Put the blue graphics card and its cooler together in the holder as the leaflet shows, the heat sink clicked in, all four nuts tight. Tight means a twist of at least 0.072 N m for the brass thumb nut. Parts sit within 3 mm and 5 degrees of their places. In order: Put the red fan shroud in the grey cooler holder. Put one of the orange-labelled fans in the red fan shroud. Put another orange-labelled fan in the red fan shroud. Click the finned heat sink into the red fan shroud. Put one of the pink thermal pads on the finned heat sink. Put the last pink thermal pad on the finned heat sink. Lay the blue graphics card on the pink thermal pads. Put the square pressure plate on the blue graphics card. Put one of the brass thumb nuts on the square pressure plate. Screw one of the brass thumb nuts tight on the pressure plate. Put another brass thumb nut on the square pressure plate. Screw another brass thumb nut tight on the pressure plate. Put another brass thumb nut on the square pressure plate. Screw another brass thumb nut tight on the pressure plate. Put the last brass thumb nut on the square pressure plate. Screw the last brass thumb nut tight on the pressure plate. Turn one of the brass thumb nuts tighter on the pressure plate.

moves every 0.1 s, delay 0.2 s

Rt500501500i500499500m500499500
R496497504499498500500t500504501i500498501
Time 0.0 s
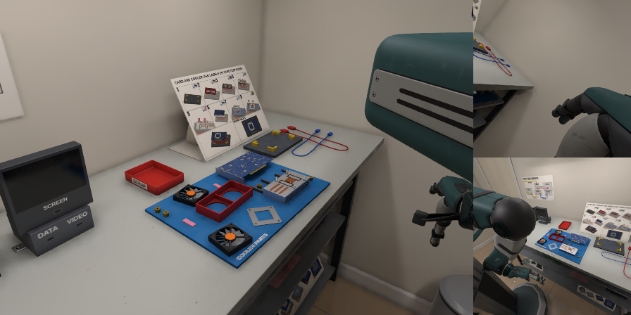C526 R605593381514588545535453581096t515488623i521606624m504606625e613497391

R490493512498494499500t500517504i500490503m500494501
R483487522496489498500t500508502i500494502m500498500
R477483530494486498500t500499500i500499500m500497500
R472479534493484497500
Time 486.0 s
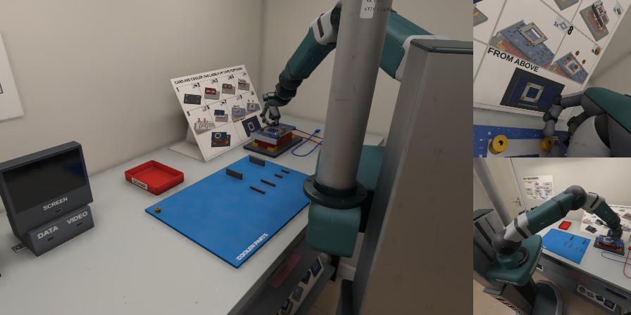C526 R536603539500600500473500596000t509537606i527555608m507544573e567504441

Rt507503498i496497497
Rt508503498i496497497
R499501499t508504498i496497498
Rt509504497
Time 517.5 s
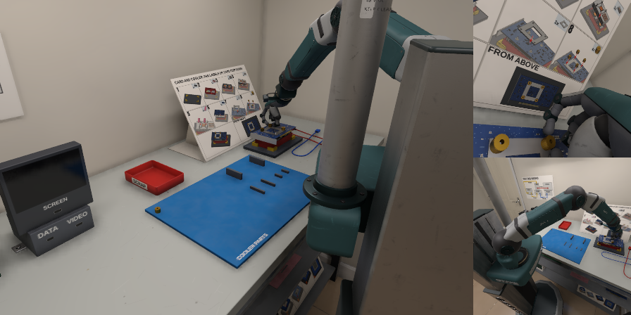C526 R536604539500600500474500596000t508536606i527556607m506544576e567504441

hold
Rt504503499
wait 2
Rt504503498
R499500499
Ri497496497
Rt501498500i500500499
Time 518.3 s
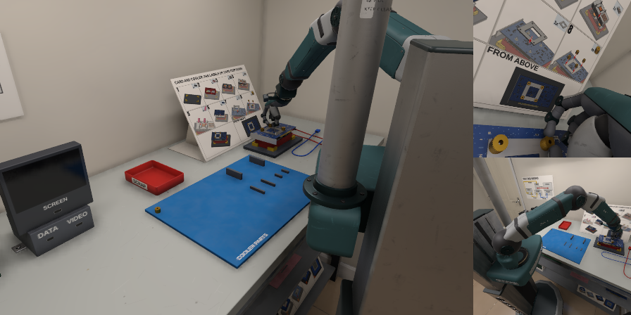C526 R537604539500600500474500596000t510537606i526556608m506544576e567504441

Rt499497500i502503500
Rt498496500i503503500
R500500500
Rt498499500i502501500
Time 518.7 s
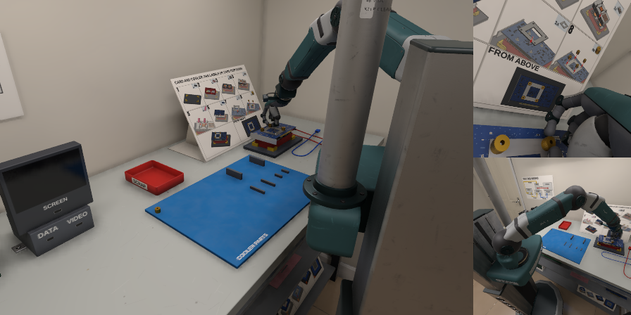C526 R536604539500600500474500596001t509535606i526557608m506544576e567504441

hold
R501499500
Rt500501500i499498499
Rt503504500i498495499
Rt505507499i496493498
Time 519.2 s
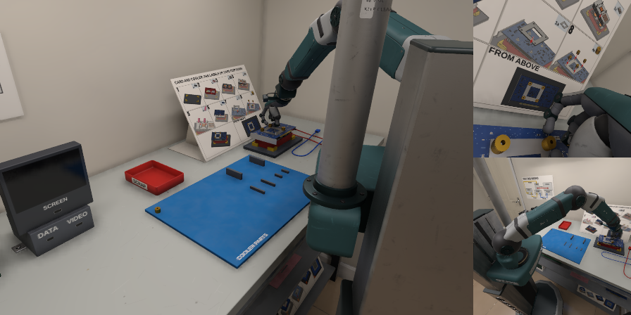C526 R536604539500600500474500596003t507534606i529559608m506544576e567504441

Rt506506499i496494498
hold
hold
hold
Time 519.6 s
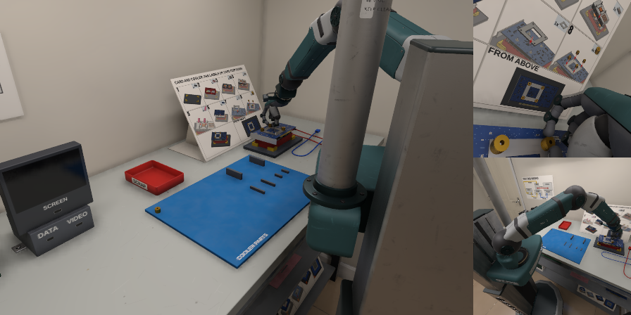C526 R536604539500600500474500596000t509537606i526555608m506544576e567504441

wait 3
R500501500
hold
Rt504504498
Rt502502498i499497498
Rt499498499i501501499
Rt498497500i502504500
Rt500496500i501505500
Rt503497500i497505500
Rt507497500i493504500
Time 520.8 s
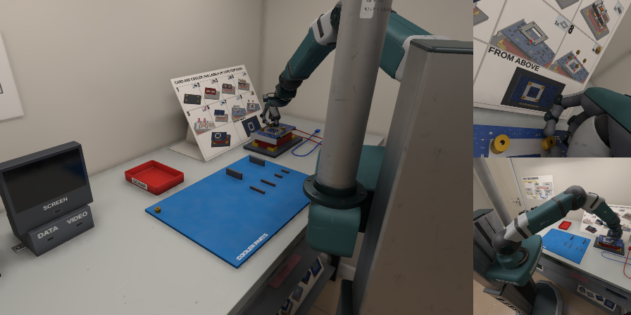C526 R536604539500600500474500596000t509535606i527557607m506544576e567504441

Rt508498500i492503500
R501499500t499500500i501500500
Rt501499500i499501500m500500499
Rt502498500i497502500m500499498
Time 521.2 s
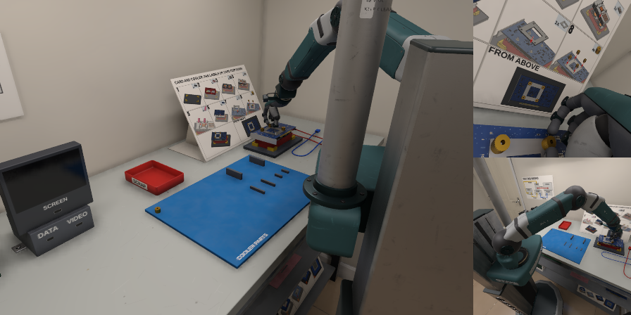C526 R536604539500600500474500596007t514532606i521562607m506544576e567504441

hold
R500492500t502496500i497504500
R500480500t501496501
R500469500
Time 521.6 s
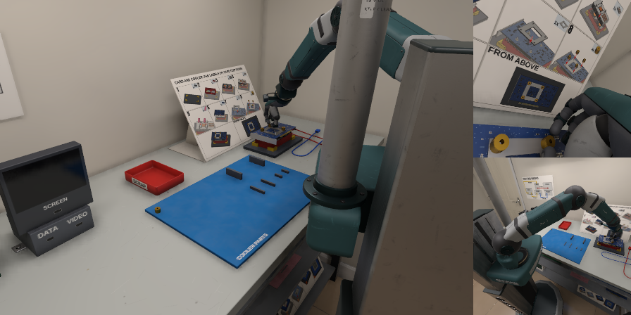C526 R537604539500600500474500596009t516530606i519564608m506543575e567504441

R500464500
R498459499
R495453497500499500500
R484458489500497500500
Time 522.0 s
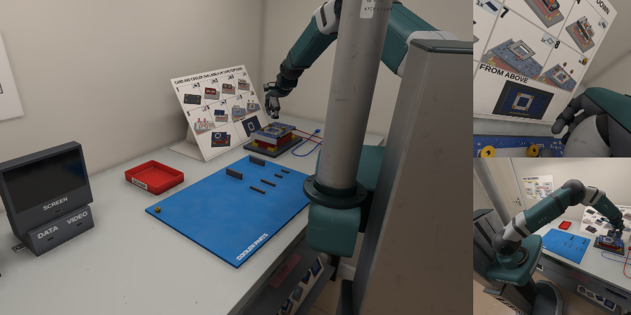C526 R536593539500600500474500596014t517527607i518567608m506543574e568497438

R469470479500494500500
R457484472500492500500
R453493470499491500500
R452498469499491500500
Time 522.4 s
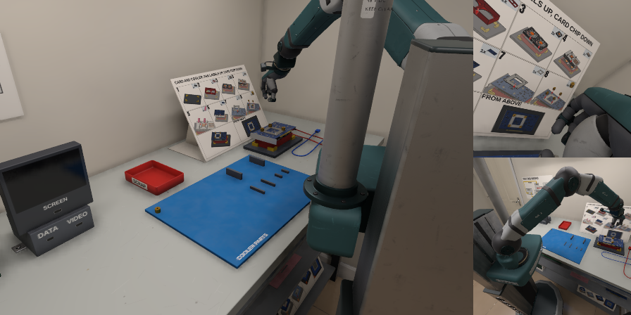C526 R530577535500600501470499595014t517527607i518567608m506543574e566487432

R451500469500491500500
R451500469500491500500
R451500468500491500500
R451499467500491500500
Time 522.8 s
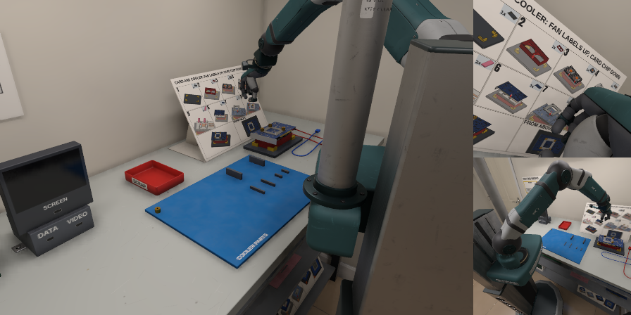C526 R511575522500600501458499591014t517527607i518567608m506543574e559483426

R453500465500491500500
R455500462500491500500
R457500460500491500500
R459500458500491500500
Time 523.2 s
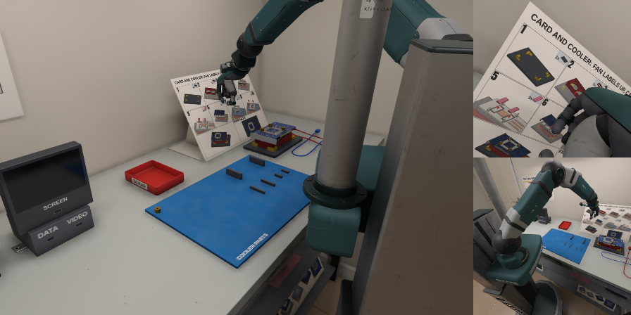C526 R491575509500600501446499584014t517527607i518567608m506543574e552481420

R461500456499491500500
R462499455500491500500
R464500454500490500500
R465500453500490500500
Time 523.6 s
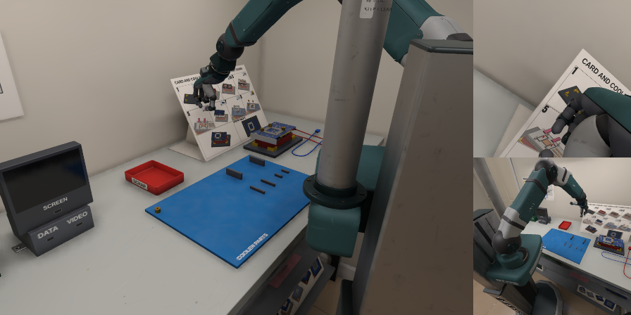C526 R475575492500600501435500576014t517527607i518567608m506543574e546479414

R465500453499491500500
R466500452499491500500
R467500451500490500500
R470499450500490500500
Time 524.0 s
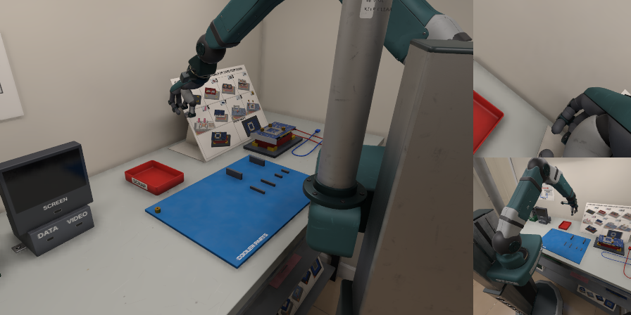C526 R460575473500600501425500566014t517527607i518567608m506543574e541477406

R473499448500490500500
R476500446500491500500
R478500445500490500500
R480500445500490500500
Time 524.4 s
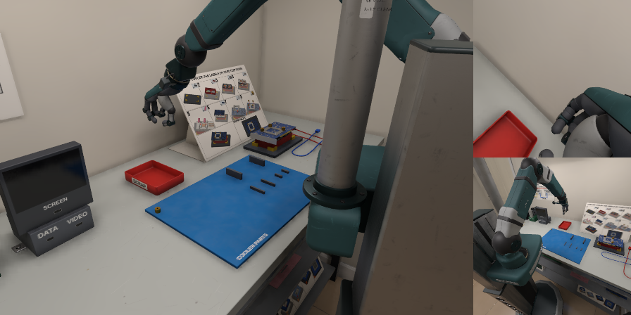C526 R448575453500600501417500555014t517527607i518567608m506543574e536476398

R481499444500491500500
R483500444499491500500
R483502444500490500500
R484508445500490500500
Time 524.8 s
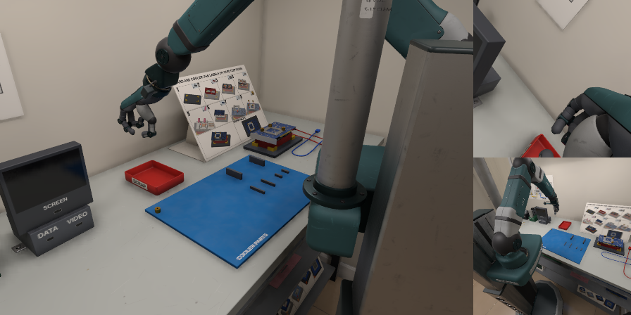C526 R440575431500600501410500543014t517527607i518567608m506543574e534473390

R484516447500491500500
R487527457499493500500
R491538471500495500500
R495539485
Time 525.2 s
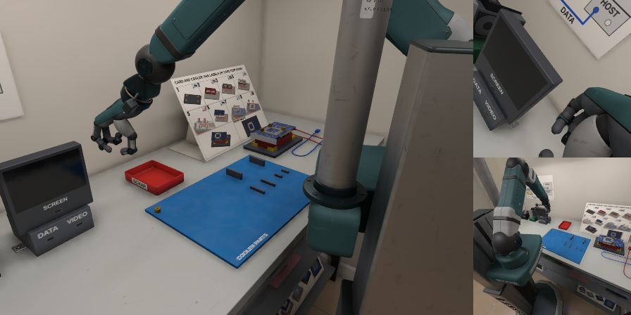C526 R434578410500600501404500530014t517527607i518567608m506543574e530474382

R496533491
R496523495
Ri499502501
R500501502i499503501
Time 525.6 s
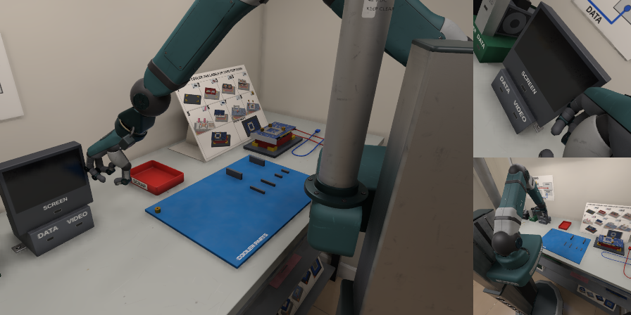C526 R432593402499600500403499525013t517527607i518565607m506543574e523481381

R500499503
hold
Ri499502500 B500500495
B500500483
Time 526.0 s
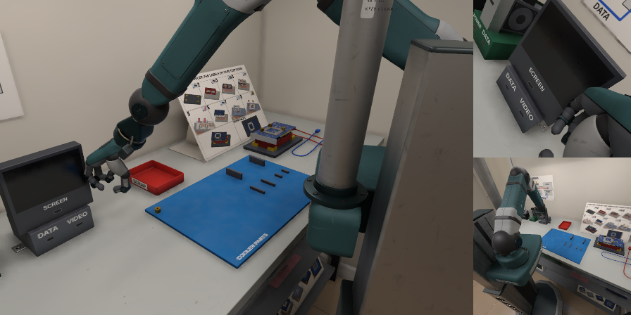C526 R431595401500600501403500525013t517527607i517567608m506543574e522482381

B500500466
R499499504 B500500449
R501499502i500499500 B500500438
B500500431
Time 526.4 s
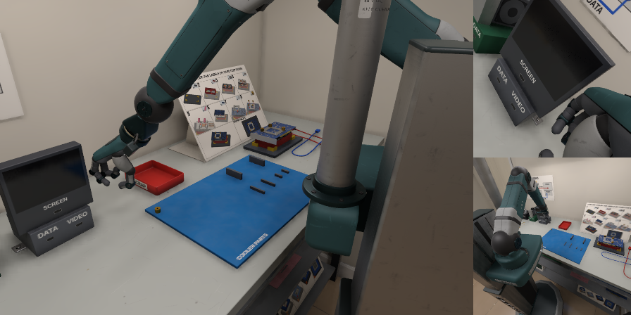C526 R434595408500600501404499529014t517527607i517568608m506543574e524482384

R501499501 B500500429
B500500430
B500500437
B500500449
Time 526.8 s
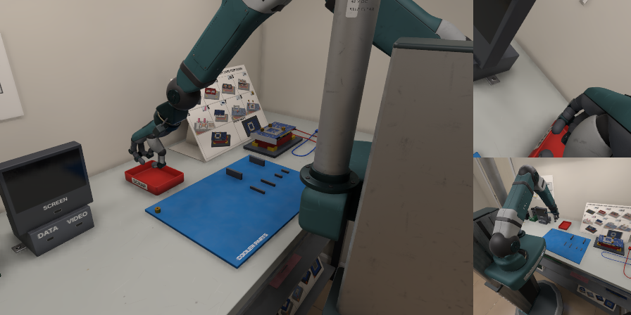C526 R448595436500600501412500547014t517526607i517567608m506543574e532482395

R500500499500500500500 B500500464
R499500499 B500500482
B505500496
R499499499 B518500501
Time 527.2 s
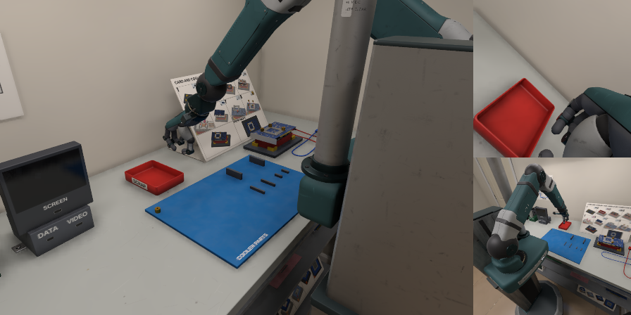C526 R463595456500600500420500560014t517526607i517567608m506543574e539482402

B533500501
B547500500
R502500501 B556500500
B560500501
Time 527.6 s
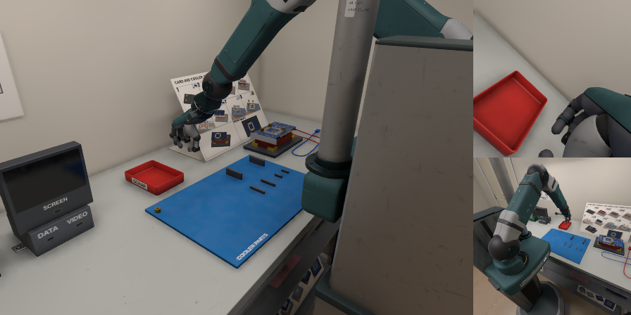C526 R467595461500600501420500561014t517526607i517567608m506543574e544482408

B558500500
B552500500
B541500500
B527500500
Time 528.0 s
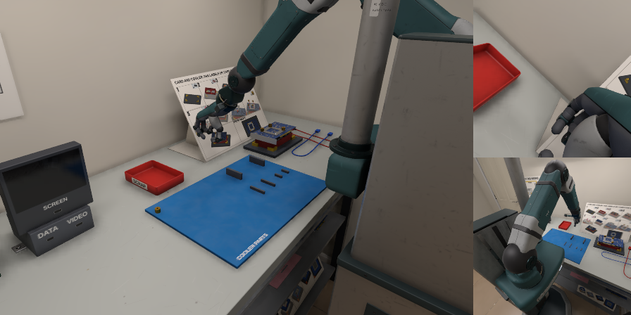C526 R483595480500600500420500561014t517526607i517567608m506543574e559482426

B511500501
B502500509
B499500523
R500500500 B499500539
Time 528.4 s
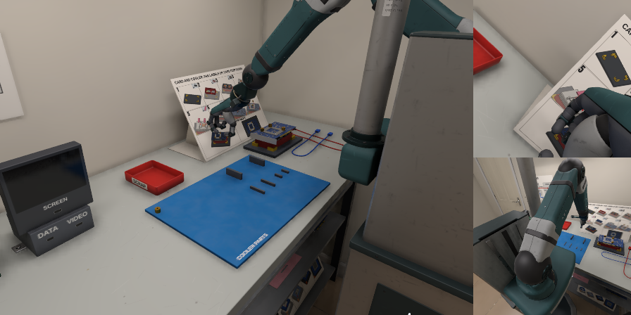C526 R491595490500600500420500561014t517526607i517567608m506543574e566482435

R500500500 B500500552
B500500562
B500500571
R500500499 B500500575
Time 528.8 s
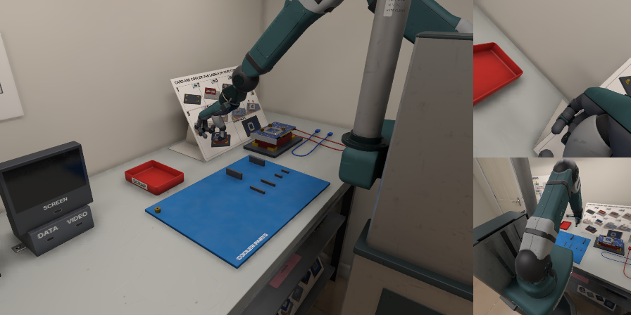C526 R480595477500600500415500553014t517526607i517567608m506543574e561482431

B500500577
B500500575
B500500569
B500500561
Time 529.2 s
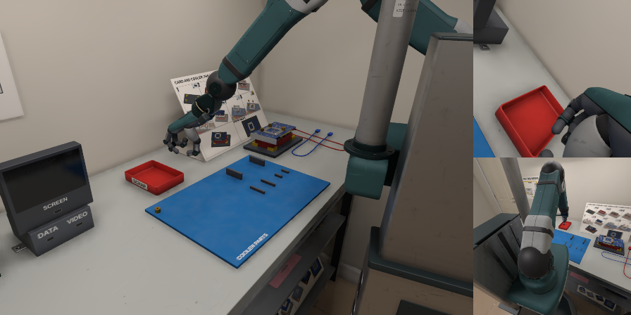C526 R463595447500600500406500533014t517526607i517567608m506543574e552483419

B500500549
R500499501 B500500536
B500500521
R501500501
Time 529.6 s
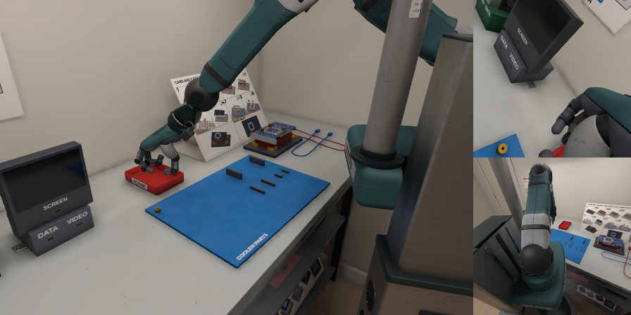C526 R454595420500600500401500516014t517526607i517567608m506543574e546483408

R501500501
hold
hold
hold
